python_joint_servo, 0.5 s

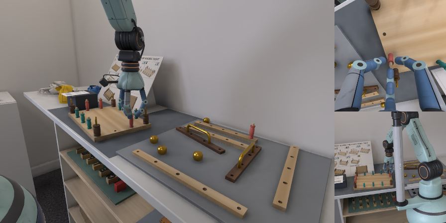R joints -23 26 110 -5 37 -12, 413 184 71, 0 0 -100, 78 63 0, 25, tips 0 -20 146, 18 10 147, -18 10 147. Torso joints 280. Base. Camera 33 -362 284, 69 66 -30, 70 -71 3
arm.servo_j([-0.404, 0.461, 1.919, -0.085, 0.643, -0.211])
arm.gripper.move(0.025)
arm.move_thumb(0.000, -0.020, 0.146)
arm.move_index(0.018, 0.010, 0.147)
arm.move_middle(-0.018, 0.010, 0.147)
torso.move(0.280)
base.move(0.000, 0.000, 0.000)

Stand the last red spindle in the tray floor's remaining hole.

arm.servo_j([-0.233, 0.421, 1.806, -0.043, 0.785, -0.475])
arm.move_thumb(0.000, -0.021, 0.146)
arm.move_middle(-0.018, 0.010, 0.146)
